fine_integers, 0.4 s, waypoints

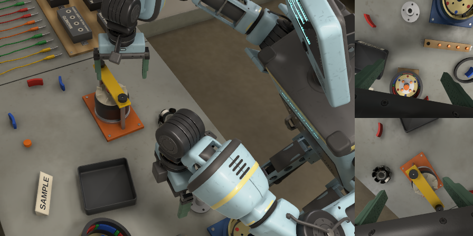R 557 -283 247, 0 -1 -100, 96 -27 1, 108. L 564 73 217, 0 0 -100, 0 100 0, 110. Base. Camera 810 479 1029, -32 -56 -76, -91 40 9
55672,-28286,24666,24942,18923,-67,10775,56437,7250,21738,10,-31413,9,11000,0,0,0

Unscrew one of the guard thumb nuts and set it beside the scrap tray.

55578,-28464,15278,24839,19021,-72,4377,56441,7240,21727,10,-31413,6,11000,-2,1,0
